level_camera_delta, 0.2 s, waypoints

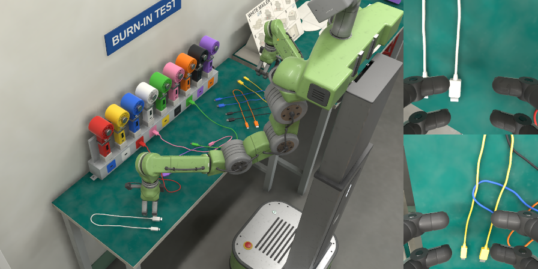R 352 1421 1738, 0 100 0, -62 0 -79, 37, tips 18 -27 130, 18 26 130, -18 26 130, -18 -27 130. L -148 1473 1005, -2 100 1, 3 -1 100, 38, tips 19 27 131, 18 -27 131, -18 -27 131, -18 27 131. Base. Camera 1531, 2 73 68, 100 -3 0

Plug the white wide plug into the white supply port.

R500500500500499500501t500500500i500500500m500500500r500500501 L490502478499507501500t500500499i500500500m500499500r500500500
